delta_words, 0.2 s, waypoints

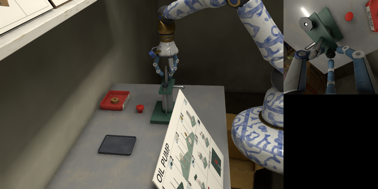R 73 541 1202, -1 100 0, -23 0 97, 37, tips 0 -26 146, 23 13 146, -23 14 146. Base. Camera 721, -4 47 88, 100 8 0

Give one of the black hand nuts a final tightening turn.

R up 27 tipaway 0 open 1t500500500i500501501m499499501 B500500500
